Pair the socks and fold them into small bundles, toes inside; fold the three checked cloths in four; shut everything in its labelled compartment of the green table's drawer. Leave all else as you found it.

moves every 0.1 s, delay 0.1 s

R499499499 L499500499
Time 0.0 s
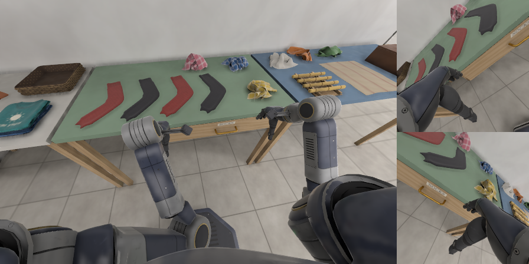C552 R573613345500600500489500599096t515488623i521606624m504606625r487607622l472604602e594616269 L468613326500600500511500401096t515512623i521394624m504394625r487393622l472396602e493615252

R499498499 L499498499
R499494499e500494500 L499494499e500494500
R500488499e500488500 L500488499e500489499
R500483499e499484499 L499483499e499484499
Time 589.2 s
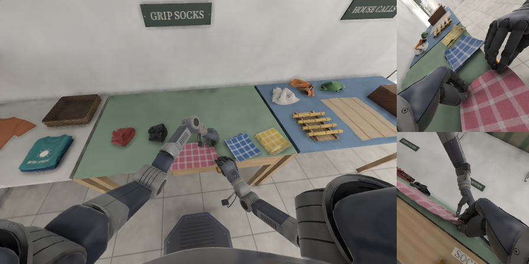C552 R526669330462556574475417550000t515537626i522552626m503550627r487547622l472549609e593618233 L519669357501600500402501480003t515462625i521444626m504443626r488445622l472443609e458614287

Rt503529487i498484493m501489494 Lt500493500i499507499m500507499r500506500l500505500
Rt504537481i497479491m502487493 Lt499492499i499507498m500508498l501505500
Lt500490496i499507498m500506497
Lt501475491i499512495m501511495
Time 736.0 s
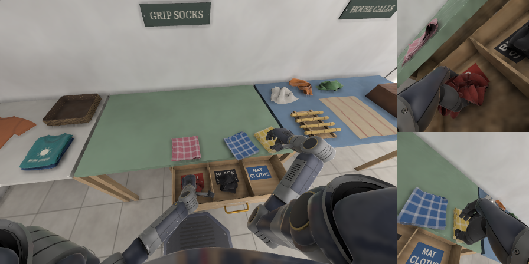C552 R590640342499598517494483598031t515523624i521570626m504570625r487570622l473572609e554634257 L491705309500600503506503400018t515476625i521443626m504443626r487449622l472449609e439633226

hold
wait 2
Lt500499501i500499501m500498501r500497501l499496501
Lt500513502i501480503m500480503r499480504l496481503
Lt500525500i500464501m500466502r499459502l497461499
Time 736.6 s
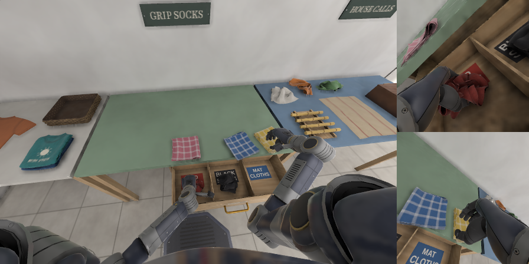C552 R590640342499598517494483598031t515523624i521570626m504570625r487570622l473572609e554634257 L491705309500600503506503400019t515477625i521442627m504443626r487448623l472448610e439633226

Lt500528498i500460497m501464499r500458499l501457493
Lt500523496i499472495m501477498r502473497l503470492
Lt500512498m500484497r502486497l503486494
Li500496499r501491498l502494497
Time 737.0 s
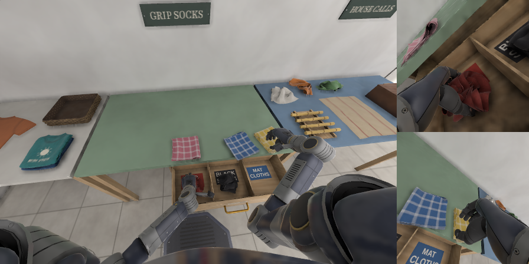C552 R590640342499598517494483598031t515523624i521570626m504570625r487570622l473572609e554634257 L490705309500600503507503400089t515506625i521400626m504404627r487404624l470403606e439633226

hold
Lr500497499
Lt500498501m500502500r500504499l500502501
Lt500492502i500503501m500504500r500506500l500504502
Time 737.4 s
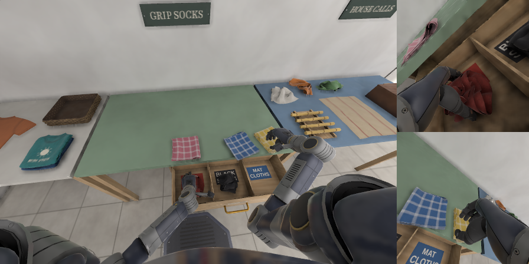C552 R590640342499598517494483598031t515523624i521570626m504570625r487570622l473572609e554634257 L490705309500600503507503400096t515511624i521396625m504396625r488395622l472397603e439633226

Lt500488503i500506502m500506501r500507500l500505502
Lt500493502i500504501m500504500
Lt500499500i500501500l500502501
Lt500503499r500501500
